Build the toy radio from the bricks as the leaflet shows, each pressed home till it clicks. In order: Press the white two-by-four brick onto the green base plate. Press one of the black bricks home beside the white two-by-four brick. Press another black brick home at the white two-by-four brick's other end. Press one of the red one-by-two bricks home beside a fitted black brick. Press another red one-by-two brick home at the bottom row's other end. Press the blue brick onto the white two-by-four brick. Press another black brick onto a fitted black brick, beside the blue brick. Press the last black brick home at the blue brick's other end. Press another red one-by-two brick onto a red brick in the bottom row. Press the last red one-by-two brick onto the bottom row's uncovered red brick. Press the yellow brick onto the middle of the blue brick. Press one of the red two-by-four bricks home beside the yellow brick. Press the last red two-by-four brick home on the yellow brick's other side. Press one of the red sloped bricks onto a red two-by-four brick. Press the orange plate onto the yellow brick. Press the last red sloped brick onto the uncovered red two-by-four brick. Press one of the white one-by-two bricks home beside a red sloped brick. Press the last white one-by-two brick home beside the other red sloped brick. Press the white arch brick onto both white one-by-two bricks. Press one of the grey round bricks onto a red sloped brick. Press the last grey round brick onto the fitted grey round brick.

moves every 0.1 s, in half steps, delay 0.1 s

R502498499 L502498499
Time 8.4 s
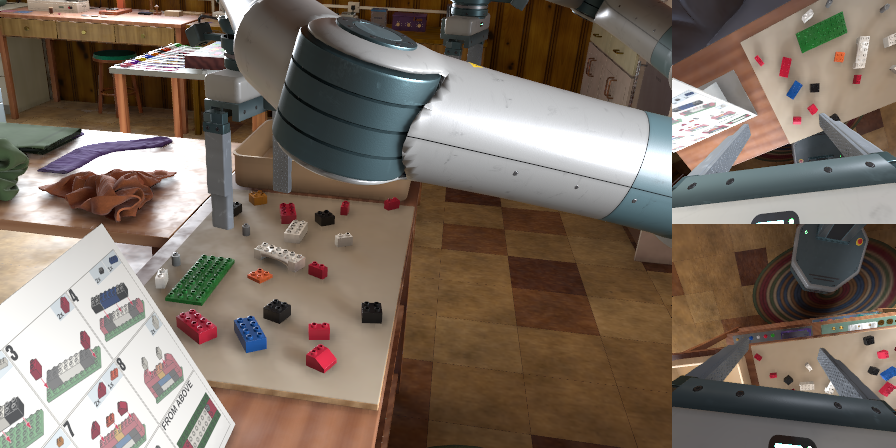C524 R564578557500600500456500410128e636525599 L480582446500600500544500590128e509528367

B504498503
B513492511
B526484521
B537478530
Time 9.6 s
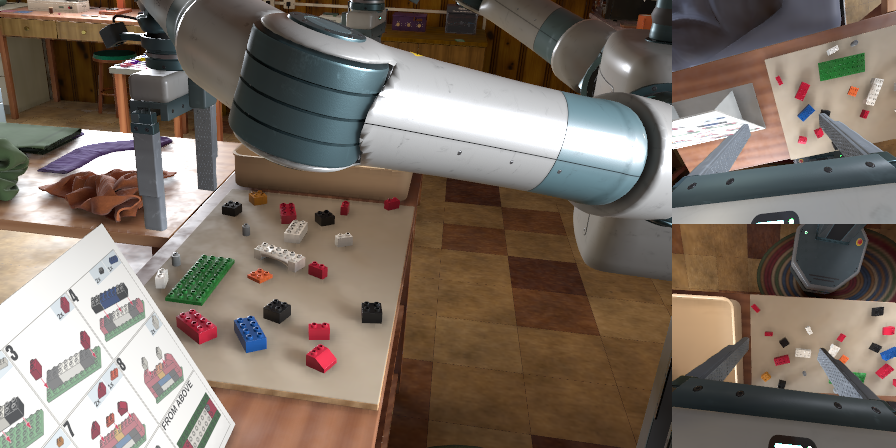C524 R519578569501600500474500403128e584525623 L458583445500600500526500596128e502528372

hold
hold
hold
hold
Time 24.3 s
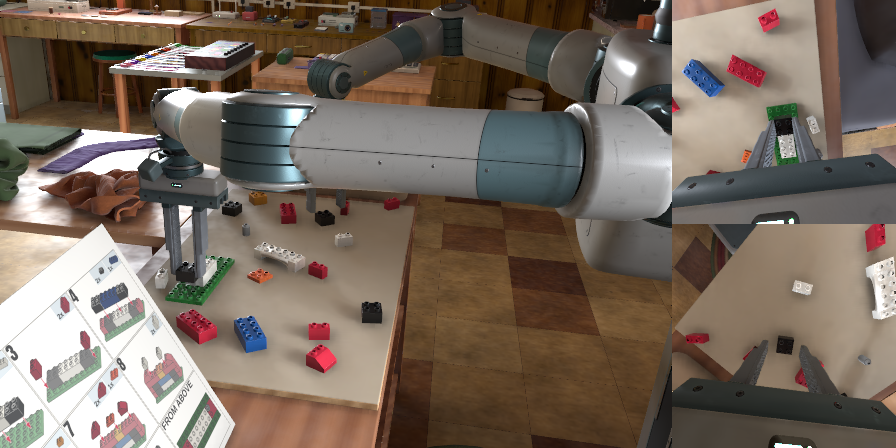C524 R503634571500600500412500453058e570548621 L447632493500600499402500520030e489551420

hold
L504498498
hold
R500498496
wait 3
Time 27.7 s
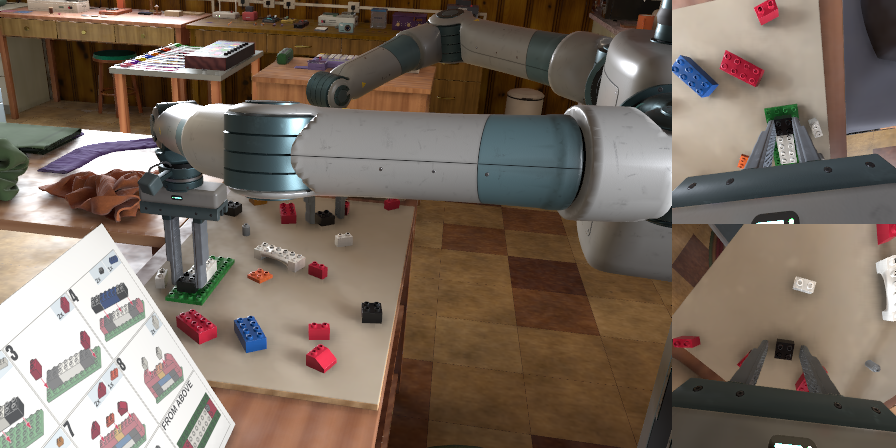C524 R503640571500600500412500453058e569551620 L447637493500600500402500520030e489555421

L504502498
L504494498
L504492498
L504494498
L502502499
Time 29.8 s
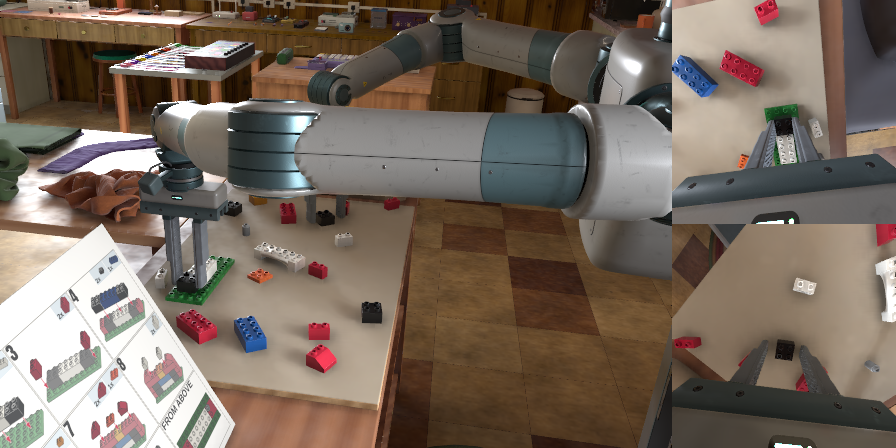C524 R503640571500600500412500453058e569551620 L447637493500600500402500520030e489555421

hold
hold
hold
hold
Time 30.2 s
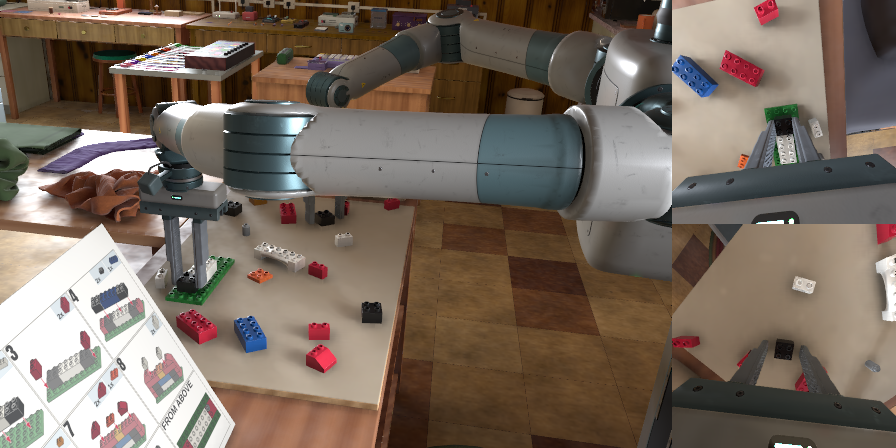C524 R502640571500600500412500453058e569551620 L447637493500600500402500520030e489554421

hold
L504500498
L504494498
L504492498
L502494499
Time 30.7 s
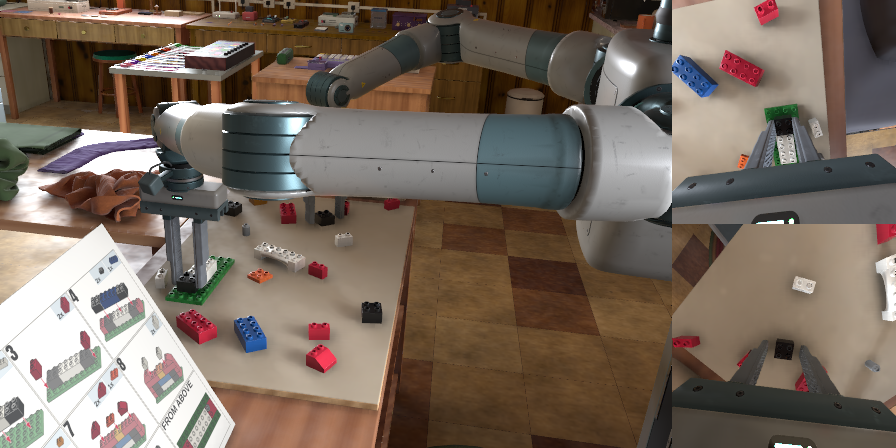C524 R502641571500600500412500453058e569551620 L447637493500600500402500520030e489554420

L501502497
L501512497
L502510495
L500504491
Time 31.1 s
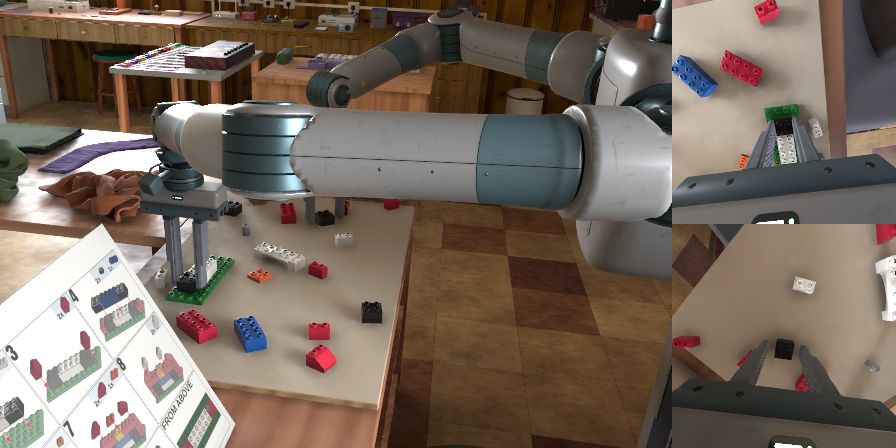C524 R503640571500600500412500453058e569551620 L447637493500600500402500520030e489554420

L504504495
L507504501
L502504504
L496504502
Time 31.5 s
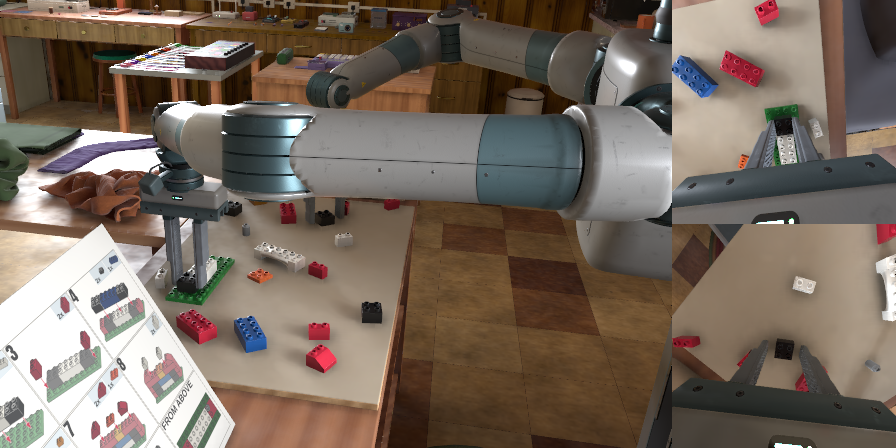C524 R502640571500600500412500453058e569551620 L447637493500600500402500520030e489554420

L498506496
L501508490e499502498
L505526493
L503542496
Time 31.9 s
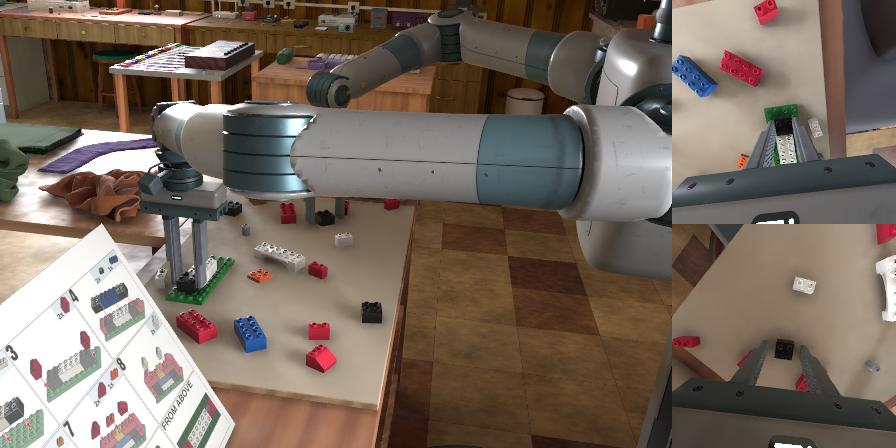C524 R503640571500600500412500453058e569551620 L447637493500600500402500520030e489555420

L504546498
L504544498
L504528498
L504514498
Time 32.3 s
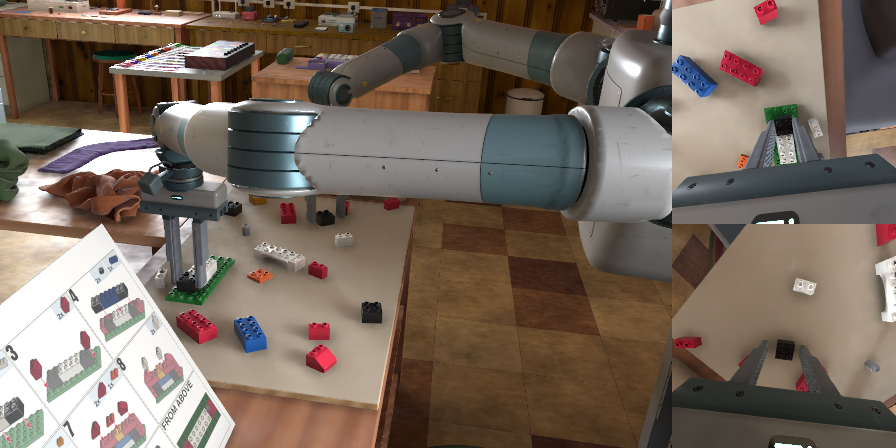C524 R503640571499600500412500453058e569551620 L447637493500600500402500520030e489555422

L503510496
hold
hold
hold
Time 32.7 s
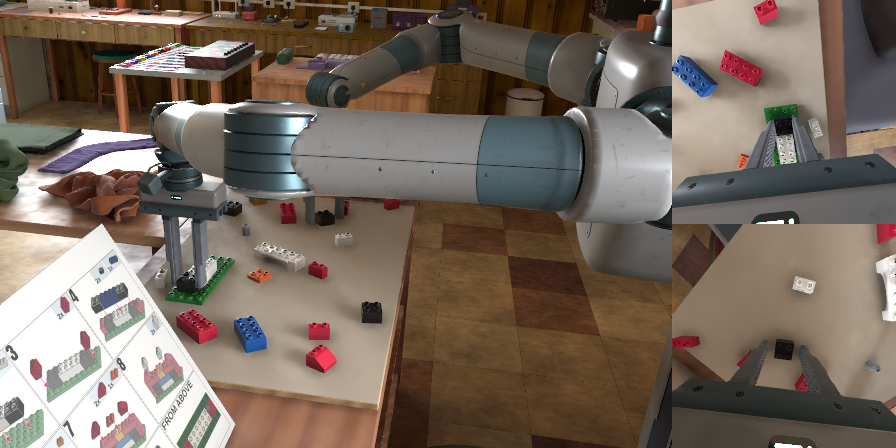C524 R502641571500600500412500453058e569551620 L447637493500600500402501520030e489555421

hold
L504510498
L504508498
L504500498
L504494498
L504492498
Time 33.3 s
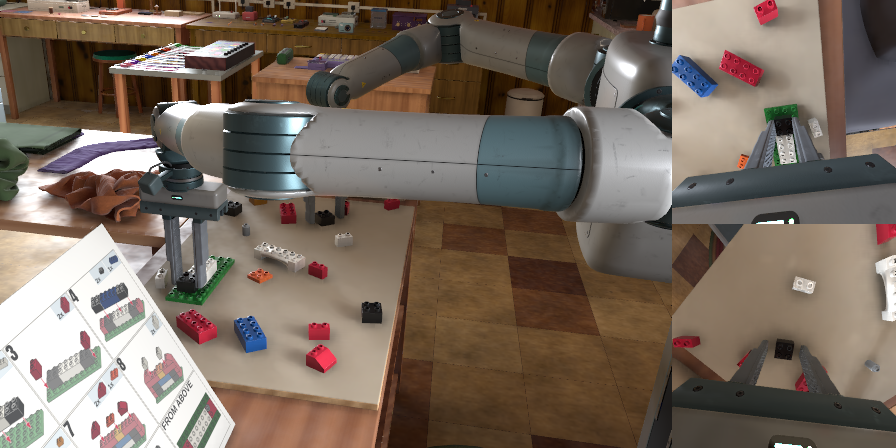C524 R502640571500600500412500453058e569551620 L447637493500600500402500520030e489554420

L504494498
L504502498
L504512498
L504510495
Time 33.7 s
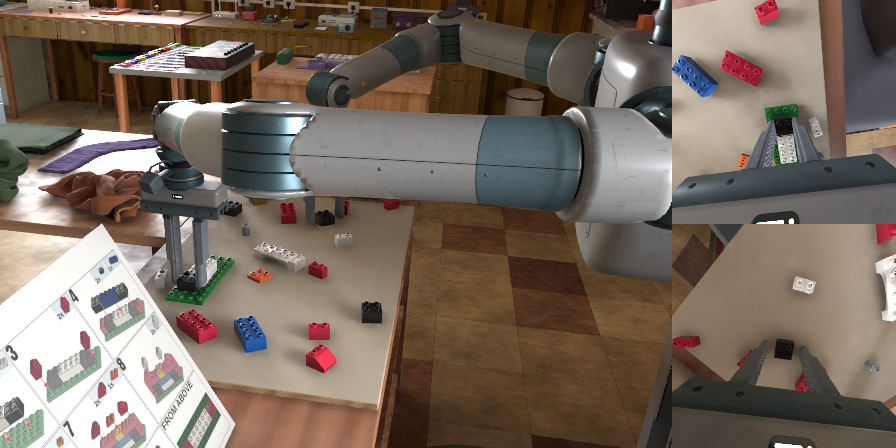C524 R502640571500600500412500453058e569551620 L447637493500600500402500520030e489554420

L506504494
L504504500
L500504504
L496502502
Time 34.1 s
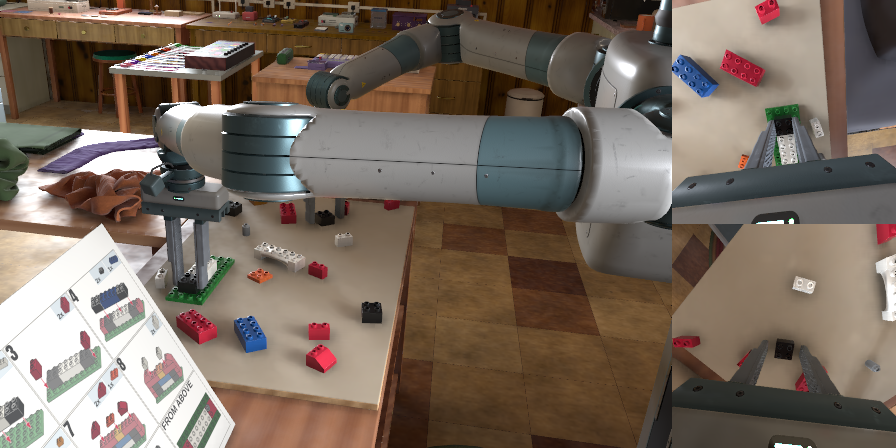C524 R502640571500600500412500453058e569551620 L448638493500600500402500520030e489555420

L494502497
L502504495
L507506496e501500497
L505524497
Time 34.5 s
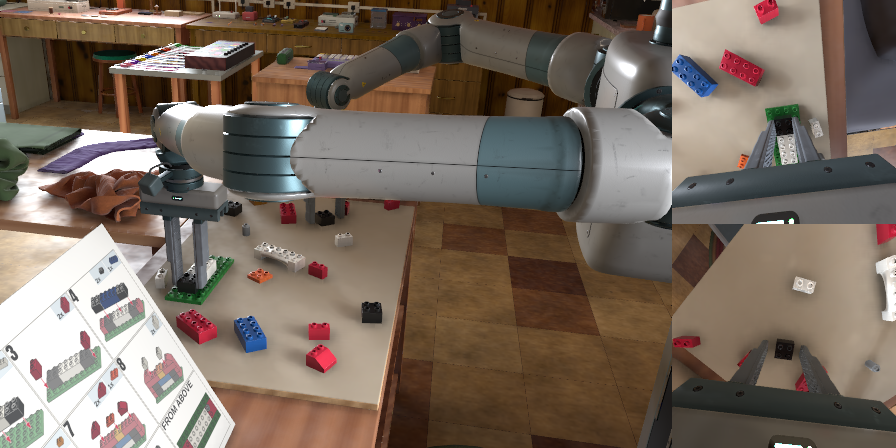C524 R503640571500600500412500453058e569551620 L447638493500600500402500520030e489555420

L504540498
L501544497
L501536497
L501520497
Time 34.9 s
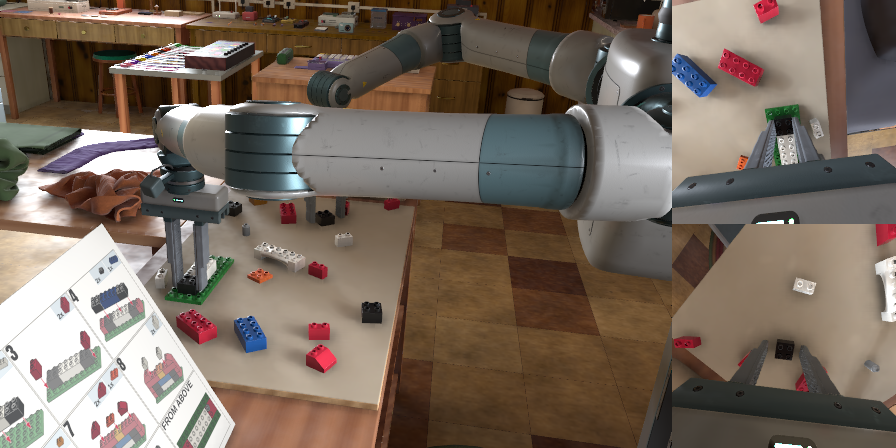C524 R503640571499600500412500453058e569551620 L447638493500600500402500520030e489555421

L501506497
L501502497
hold
hold
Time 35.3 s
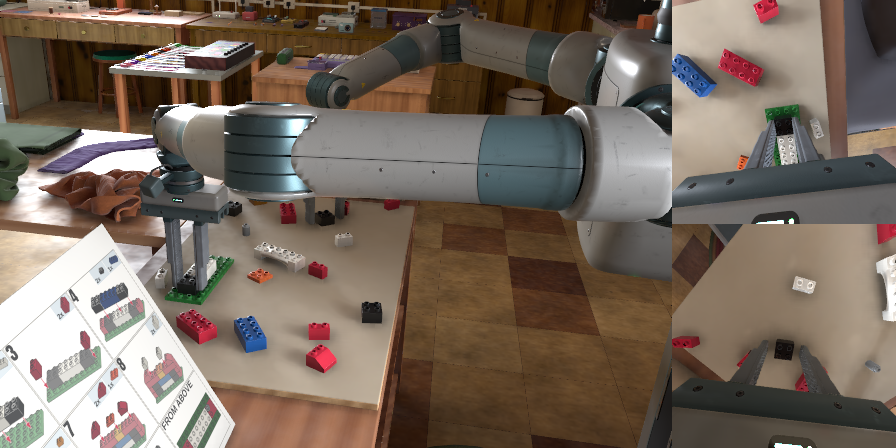C524 R502641571500600500412500453058e569551620 L447638493500600500402500520030e489555421

hold
hold
hold
R501498497500500500460 L501502497500500500528
R501498497500500500460
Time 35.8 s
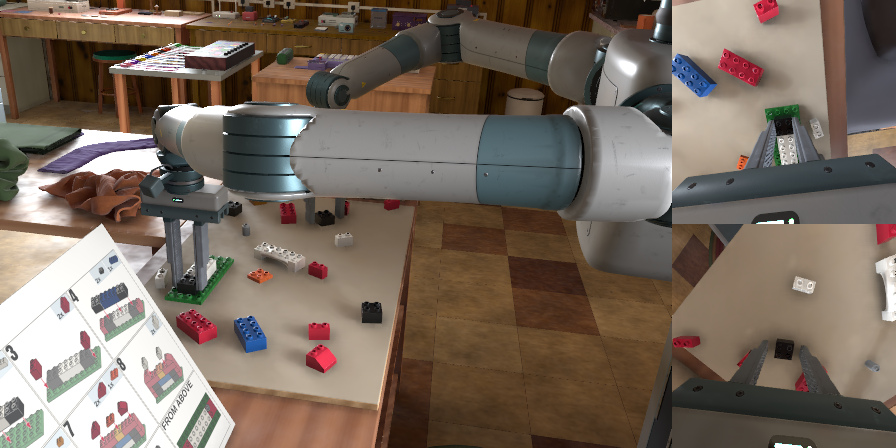C524 R502640571500600500412500453058e569551620 L447638493500600500402500520030e489555420

R501498497500500500460
R502498499500500500469 L504498498
hold
hold
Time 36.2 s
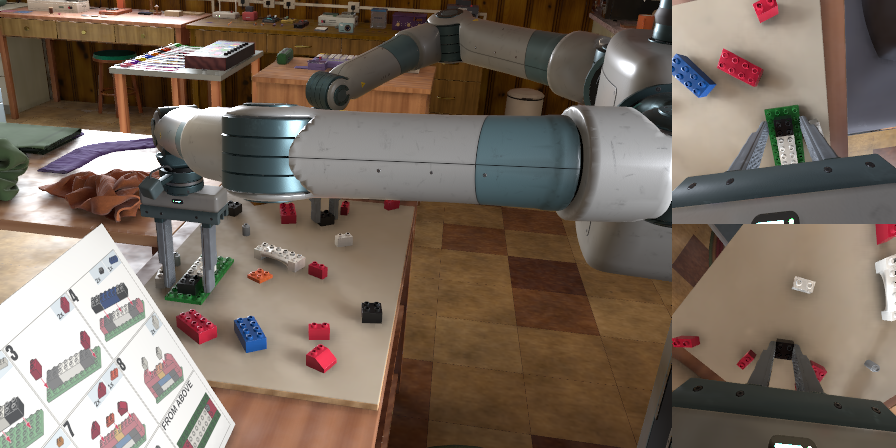C524 R502640571500600500412500453030e569551620 L447639493500600500402500520058e489555421

R500480496 L500482491
R494450489500502500500 L497456479500496500500
R473430467500510500500 L491440446500490500500e499466457
R440430432500524500500 L482444400500482500500e502464417
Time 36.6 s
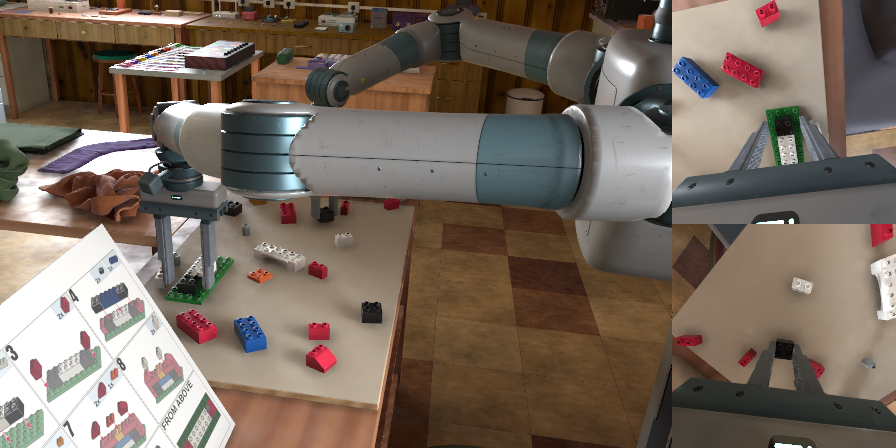C524 R502637571500600500411500454030e569550620 L447636492500600500402500519058e489554419

R409444399502536499500 L474464360500476500500e504476391
R386460375502544499500 L469488335502474499500e509488374
R376472365502548499500 L469504335502472499500
R375482363501550502500 L473514346500474500500
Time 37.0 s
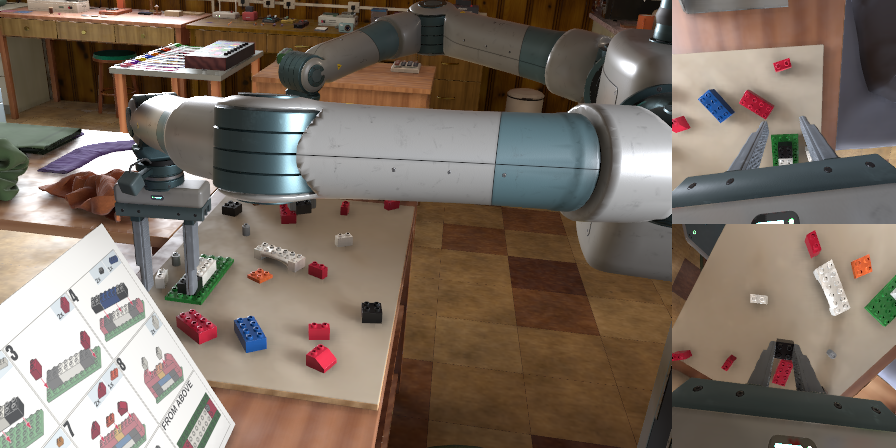C524 R488629556501600500404501470030e557546610 L443630472500600500400500507058e490549404

R375488363499550503500e384506354 L478516368500478500500
R379496365500550504500e394510346 L482518391498482501500
R384502374499546503500e405512342 L487514421499486498500
R394508385499542503500e419522346 L493510454
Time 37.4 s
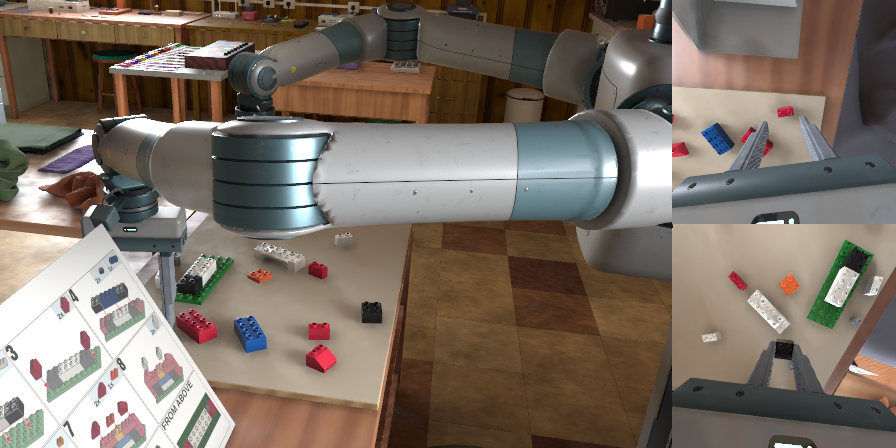C524 R469627535501600500400501497030e538545588 L439633452500600500400500495058e492550387

R410514401499536503500 L499504478
R427520421500530504500
R449522444500522504500 L504496500498500501500
R471524468 L503496501
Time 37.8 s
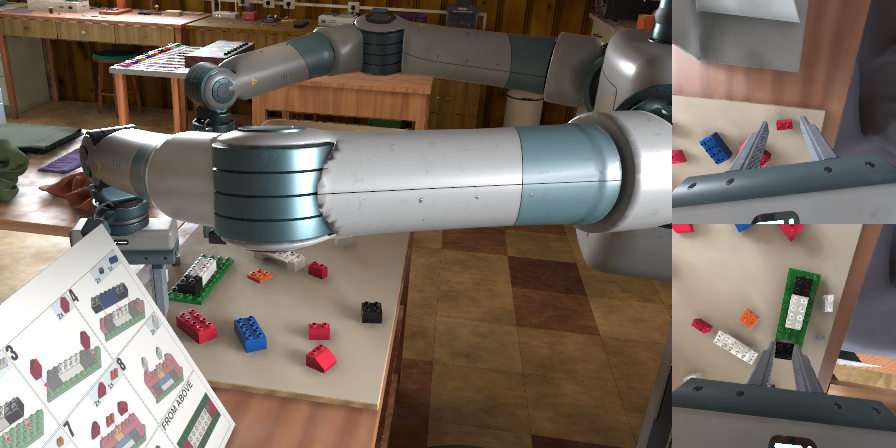C524 R455629520501600500401501516030e527548566 L438634447501600500400501493058e494551384

R488520486
hold
hold
hold
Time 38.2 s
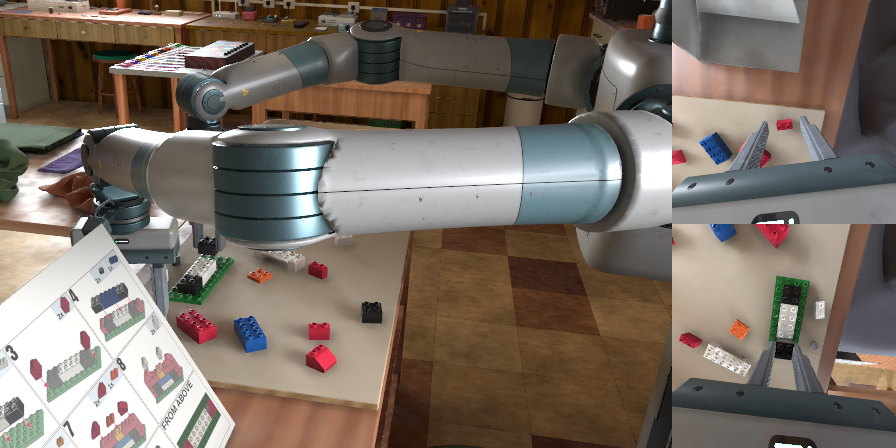C524 R452632517500600500402500520030e525551560 L438634447500600500400500493058e493550384

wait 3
R504498503 L504496503
R505500504 L508494502
hold
R505498504
hold
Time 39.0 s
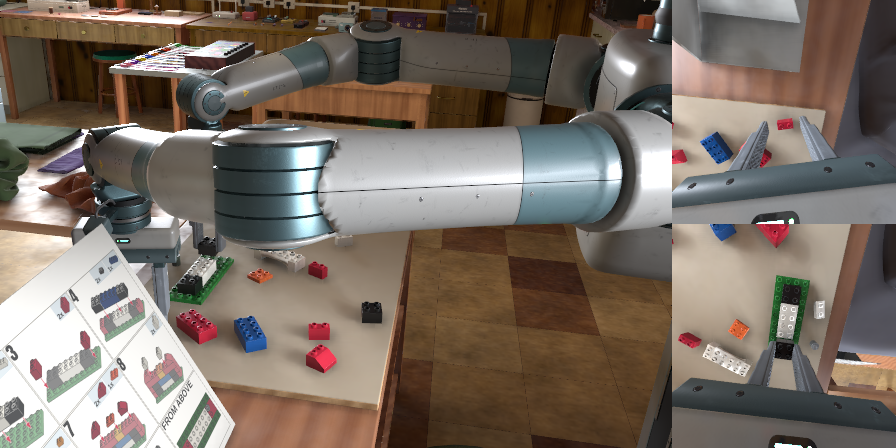C524 R452633517500600500402500520030e525551560 L439634447500600500400500493058e494550384

L503498501
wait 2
R503512501
R504526500
R504538500
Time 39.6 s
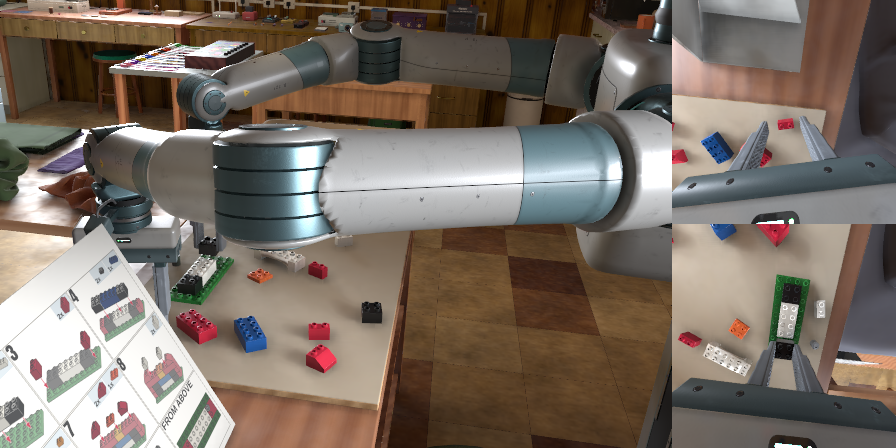C524 R452633517500600500402500520030e525551561 L439634447500600500400500493058e494550384

R504538498
R504524495
R506508494
R507500501
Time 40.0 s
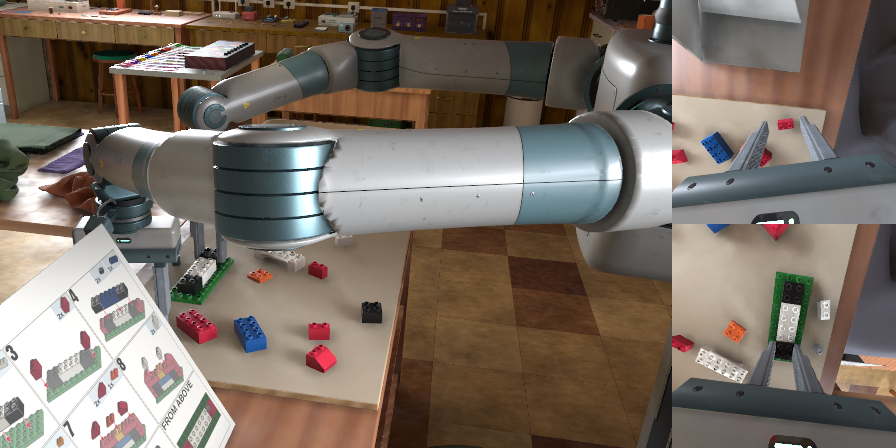C524 R452638517500600500402500520030e525554560 L439634447500600500400500493058e494550384

R506500506
R500500504
R497502499
R503502496
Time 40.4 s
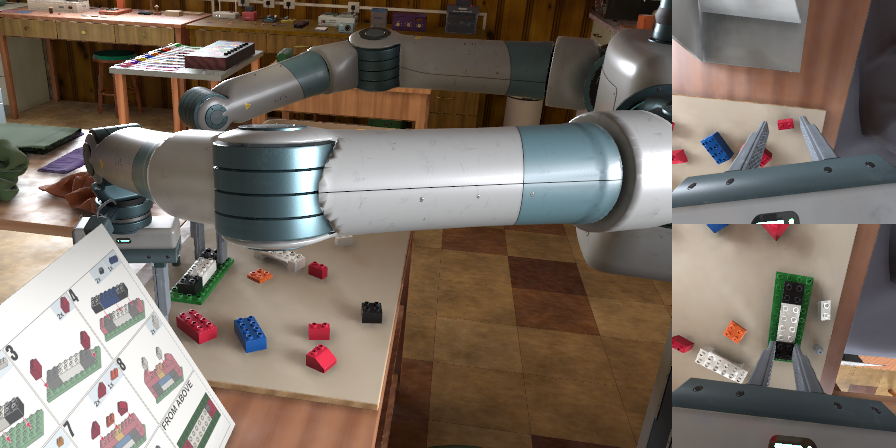C524 R452638517500600500402500520030e525554561 L439634447500600500400500493058e494550384

R507506496 L501500502
R508522498 L499512503
R505540502 L499522503500498500500
R504542503 L499528503
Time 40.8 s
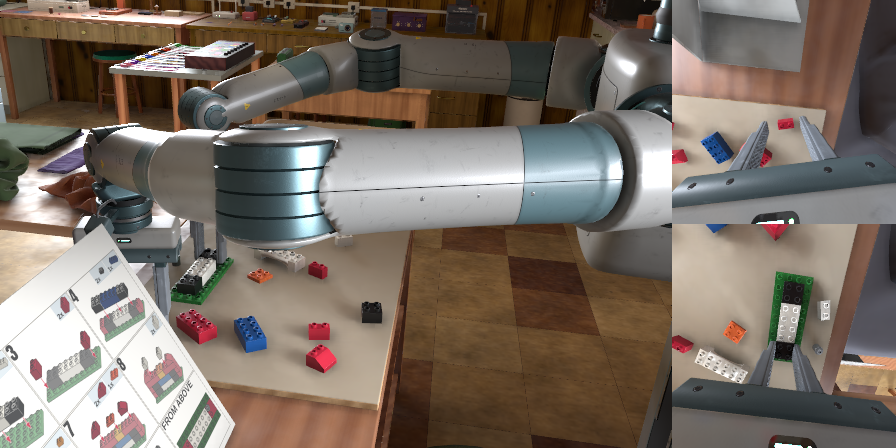C524 R452638517499600500402499520030e525554560 L439634448500600500400500493058e493551384

R504534503 L500528500
R503520501 L498524501
R504504500 L498518501
R504500500
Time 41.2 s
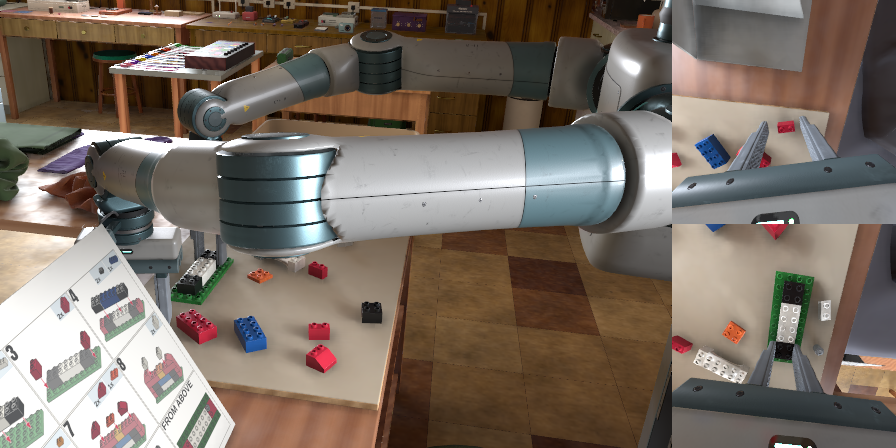C524 R452639517500600500402500520030e525556559 L439639447500600500400500492058e493554385

hold
hold
hold
hold
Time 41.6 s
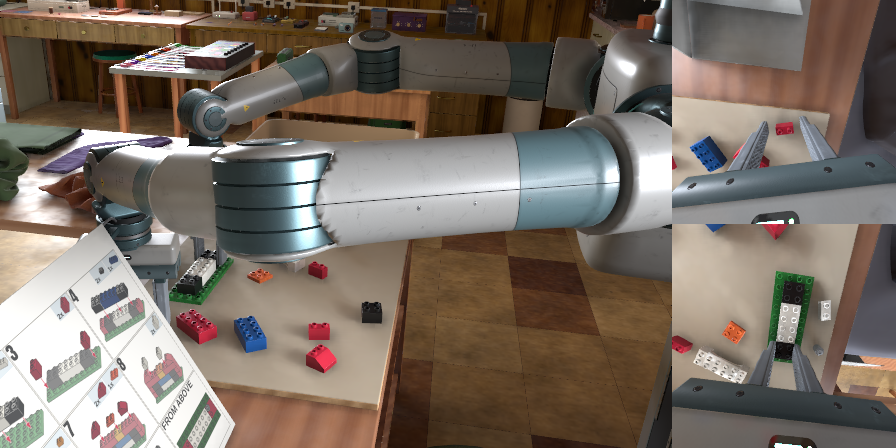C524 R452639517500600500402500520030e525555560 L438640447500600500400500492058e493554385

hold
R504500500500500500528 L504498503501500502460
L503498501501500502460
L503498501500500500460
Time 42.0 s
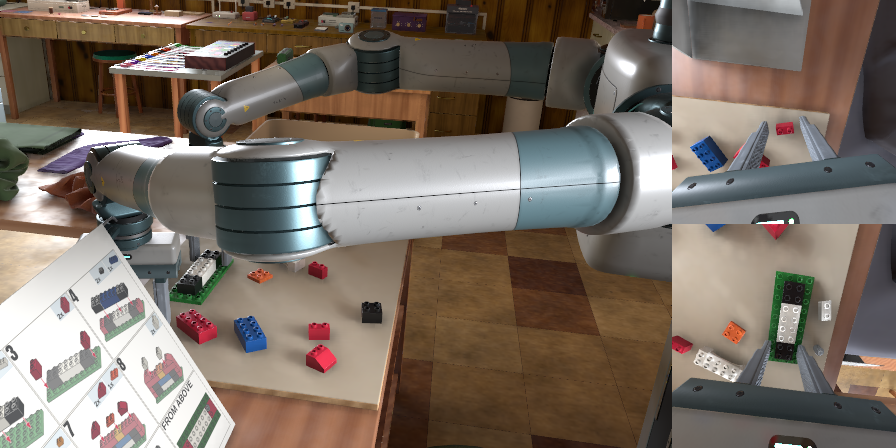C524 R452639517500600500402500520058e525555560 L438640448500600500400500492043e493554384

L503498501500500500469
R503496501
R502484504
R505470504498502501500 L502492504
R518450513498512501500 L503468505
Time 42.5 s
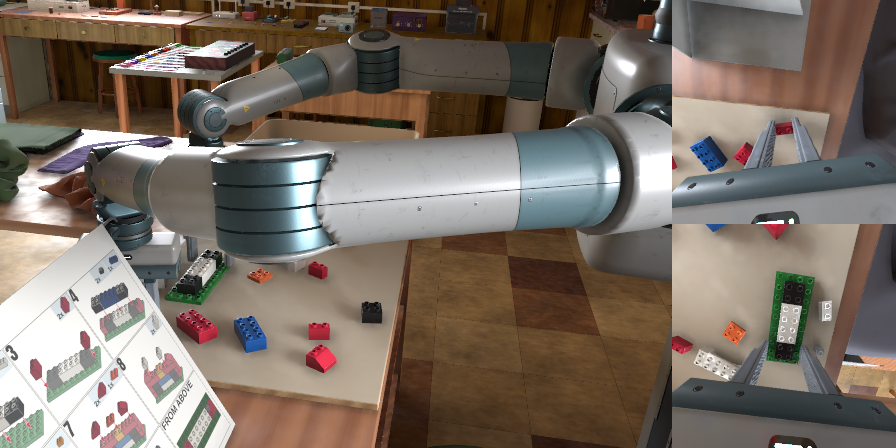C524 R452639517500600500402500520058e525555560 L438640448500600500400500492030e493554384

R538440527498526501500 L505442518500504500500
R569444556496550502500 L514432554500512500500e490468540
R600458582494574501500 L522440595500520500500e484470570
R622474602492590502500 L530458630498526501500
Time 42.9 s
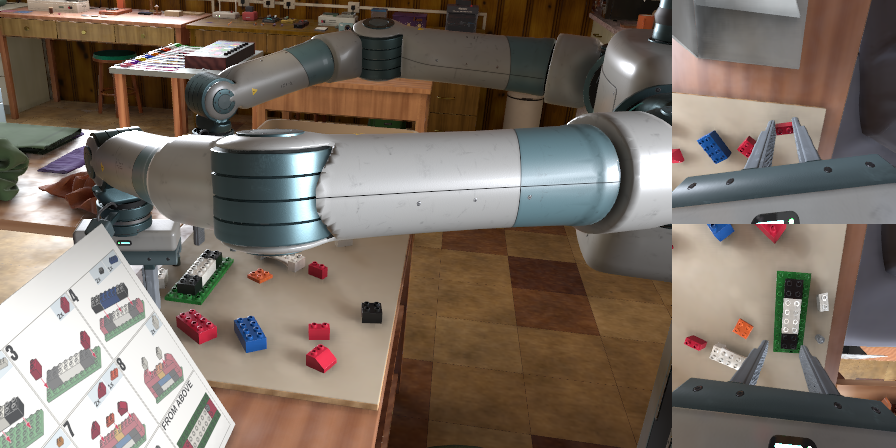C524 R456631520499600500405499530058e527549567 L439634450500600501400500494030e493551385

R636484613492600502500 L533474644498530501500
R641490612493604504500 L532488638500528500500
R644494613493606504500e618474645 L528496623500526500500
R644496613494606506500 L524502603502522499500e492508591
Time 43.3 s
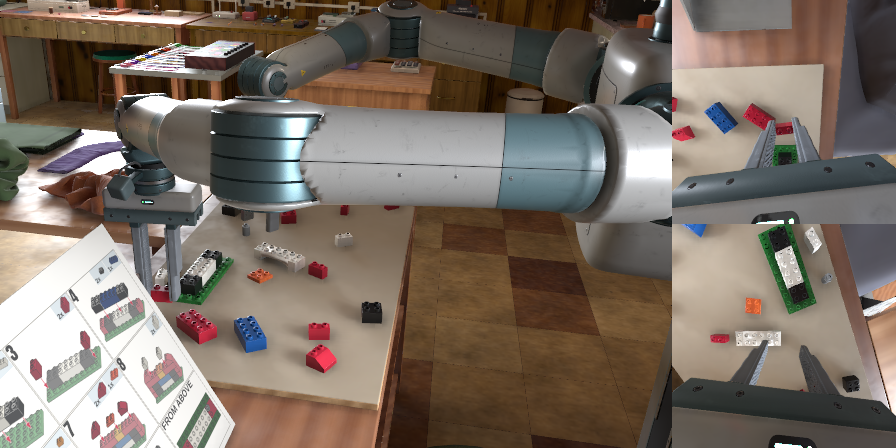C524 R475628536496600497431499572058e541544593 L443629470500600500400500508030e490548400

R643500616496606505500 L520508583501518502500
R643502616497606506500 L514514554501512502500
R643504616498606505500 L508518527
R643508616500606504500 L503514510
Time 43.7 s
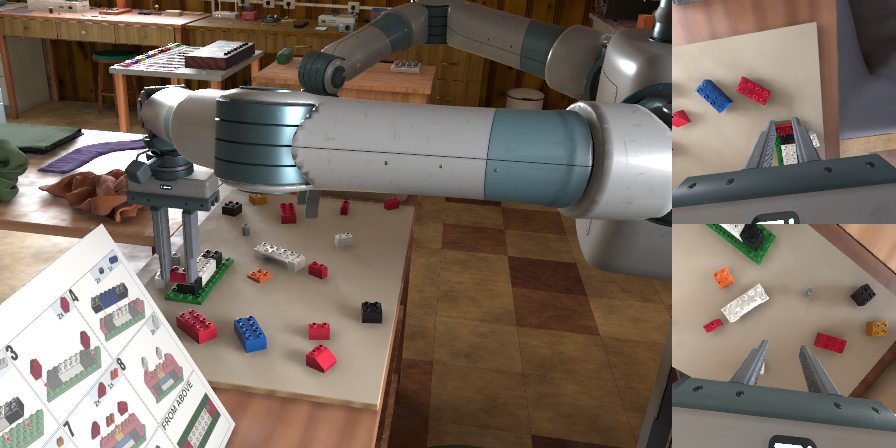C524 R496628554490600498480500598058e561540613 L446630484500600500402500519030e489549412

R642510614500606504500
R639512613503604505500
R635514611503602505500e643522561
R624514603505592504500e631520547
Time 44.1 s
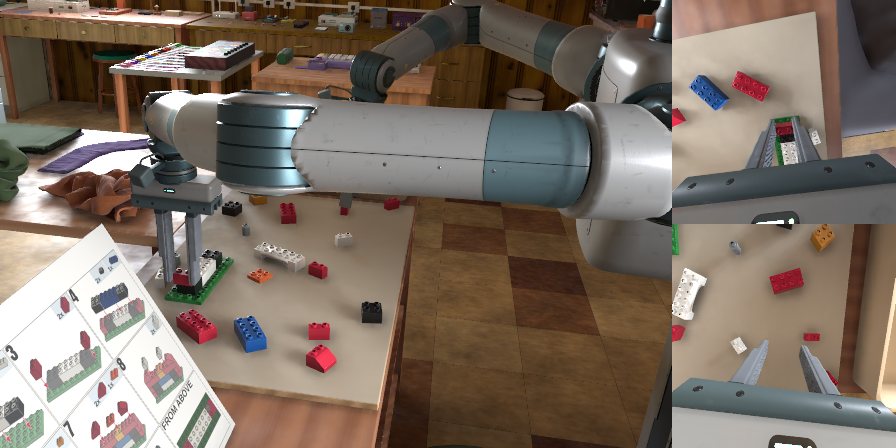C524 R518629572488599504535500594058e584542628 L446632486500600500402500520030e489550413

R613516591505582504500e618520536
R592518573504568503500
R574520557503554501500
R547516536503536501500
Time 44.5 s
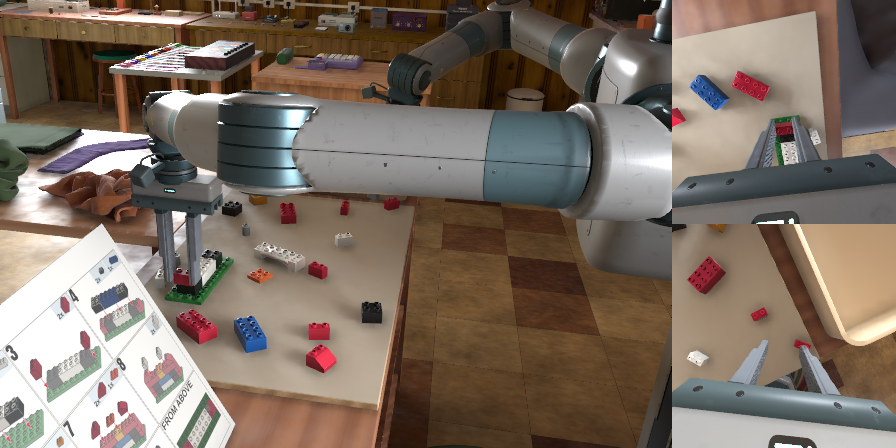C524 R535632587488599512573501568058e605546635 L446631486500600500402500520030e489550413

R527510520
hold
hold
hold
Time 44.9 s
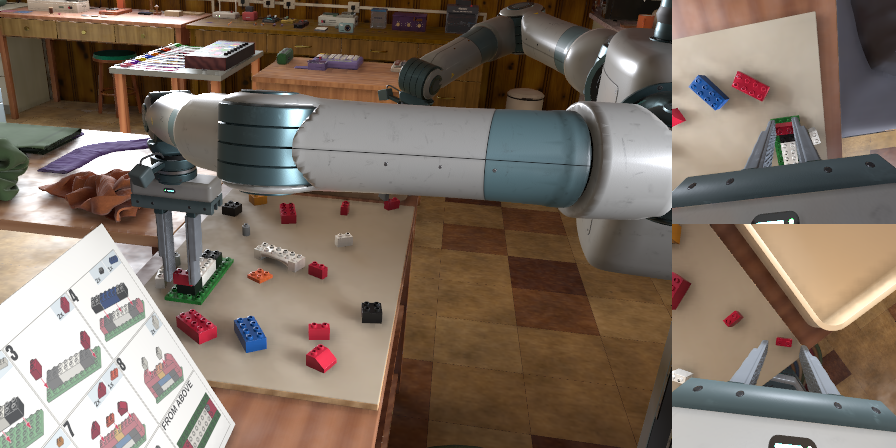C524 R541634592490598514583500555058e611548636 L446632486500600500402500520030e489550413

hold
hold
hold
R499496494 L502498495
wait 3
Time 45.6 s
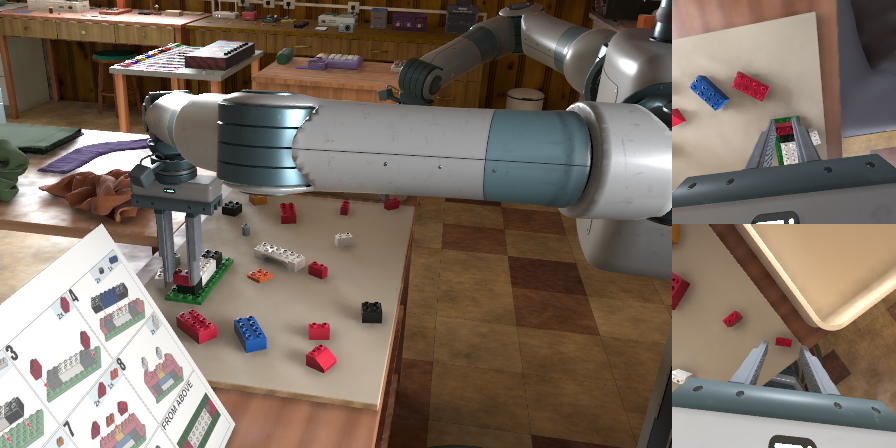C524 R541634592490598514583500556058e611548636 L446632486500600500402500520030e489550413

hold
L501502497
L498506496
L498516496
L500524496
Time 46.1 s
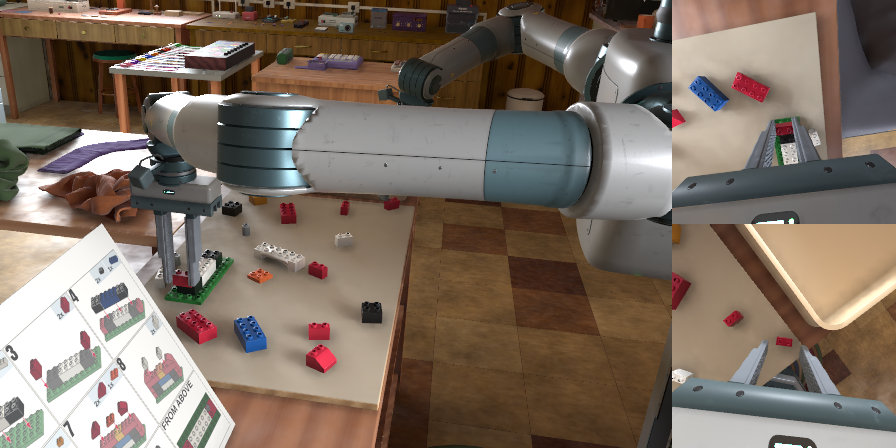C524 R541634592490598514583500556058e610548636 L446632485500600500402500520030e489550413

L502532499
L503536501
L500524504
L498508505
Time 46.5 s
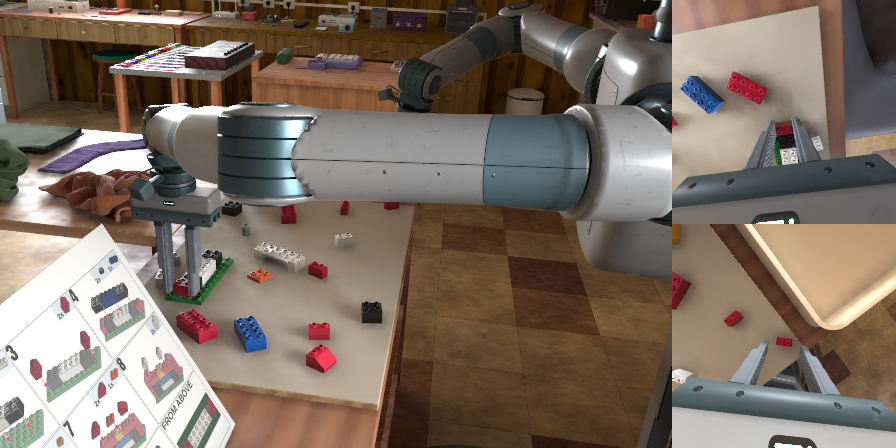C524 R541634592490598514583500556058e610548636 L446637485500600500402500520030e489553413

L499502498
L501500493
L506500494
L508502498
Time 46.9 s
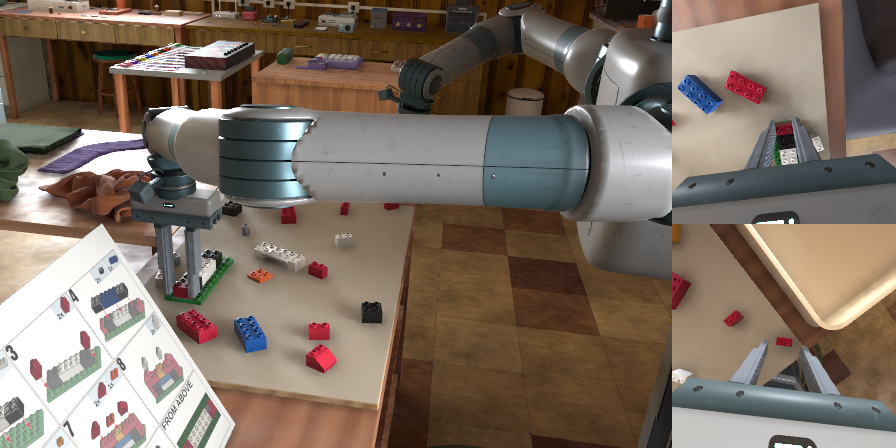C524 R541634592490598514583500556058e610548636 L446637486500600500402500520030e489554414

L503502501
R501500497 L498504501
R501510497 L500518500
R498522496 L501530497
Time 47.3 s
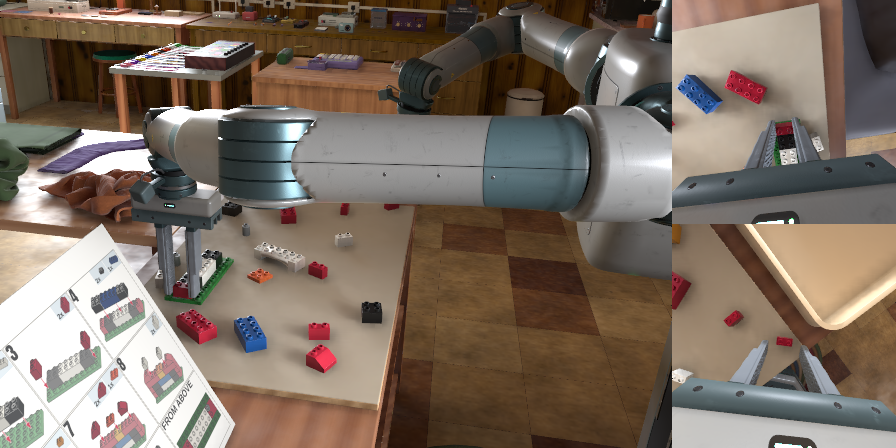C524 R541634592490598514583500556058e610548636 L446637486500600500402500520030e489554414

R498530496 L503532496
R498530496 L503526496
R497524499 L503514496
R497514499 L503502496e500494500
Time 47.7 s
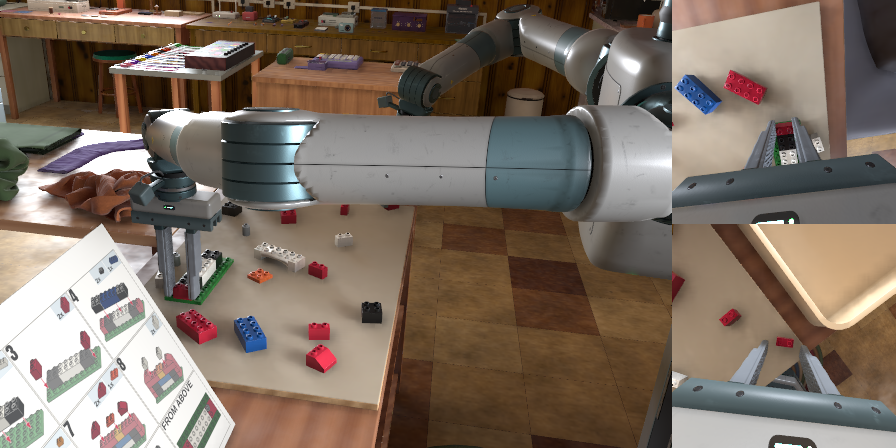C524 R541638591490598515583500555058e609549636 L446638486500600500402500520030e489555414

L503500496
hold
hold
hold
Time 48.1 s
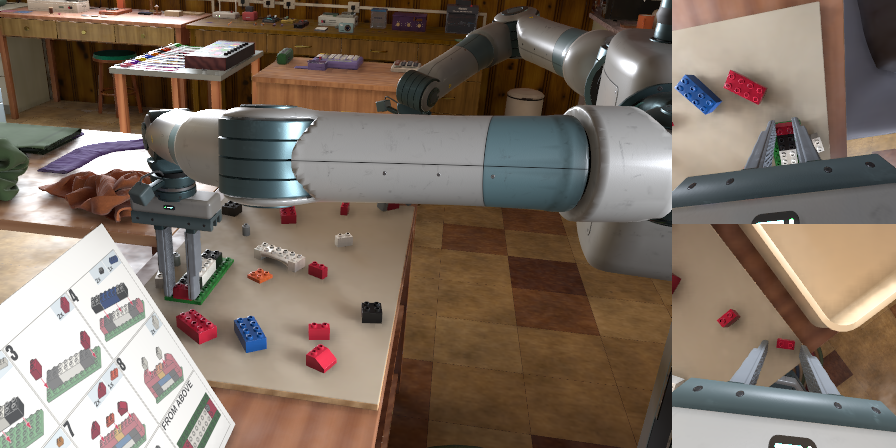C524 R541640592490598514583500556058e609550636 L446638486500600500402500520030e489554414

hold
R501498497500500500460 L504500498500500500528
R501498497500500500460
R501498497500500500460
R501498497500500500490
